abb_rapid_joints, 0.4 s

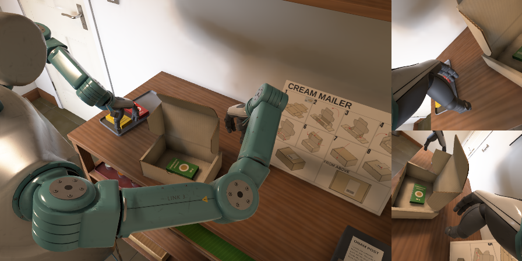R joints 71 30 -51 67 87 -80 -47, 576 -170 193, 0 0 -100, 27 96 0, 45, tips 15 17 124, 21 77 126, 4 77 125. L joints 96 47 -114 134 40 -84 110, 400 195 124, -5 2 -100, -97 -25 4, 71, tips 15 -4 124, 21 -90 125, 4 -90 125. Torso joints 373. Base. Camera 21 -595 847, 49 55 -68, 72 -69 -3
T_ROB_R: MoveAbsJ [71.2,29.9,-50.8,66.8,87.3,-79.6,-47.4], vmax, fine, tool0;
T_ROB_R: g_MoveTo 44.9;
T_ROB_R: Set_thumb [15.0,16.8,124.4];
T_ROB_R: Set_index [20.9,76.7,125.6];
T_ROB_R: Set_middle [4.3,76.6,125.2];
T_ROB_L: MoveAbsJ [95.6,47.1,-114.4,134.0,40.3,-84.3,109.8], vmax, fine, tool0;
T_ROB_L: g_MoveTo 71.2;
T_ROB_L: Set_thumb [14.7,-3.6,124.3];
T_ROB_L: Set_index [21.4,-89.7,125.3];
T_ROB_L: Set_middle [3.9,-89.8,125.1];
Set_torso [372.5];
Set_base [0.0,0.0,0.0];

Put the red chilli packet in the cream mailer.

T_ROB_R: MoveAbsJ [71.3,29.9,-50.8,66.7,87.3,-79.6,-47.3], vmax, fine, tool0;
T_ROB_R: g_MoveTo 44.4;
T_ROB_R: Set_thumb [15.2,16.4,124.4];
T_ROB_R: Set_index [20.8,76.3,125.5];
T_ROB_R: Set_middle [4.4,75.9,125.2];
T_ROB_L: MoveAbsJ [99.0,60.0,-118.1,123.2,38.1,-63.5,90.7], vmax, fine, tool0;
T_ROB_L: Set_thumb [14.8,-3.9,124.3];
T_ROB_L: Set_index [21.4,-89.9,125.2];
T_ROB_L: Set_middle [4.0,-89.2,125.2];
Set_base [0.0,0.1,0.0];
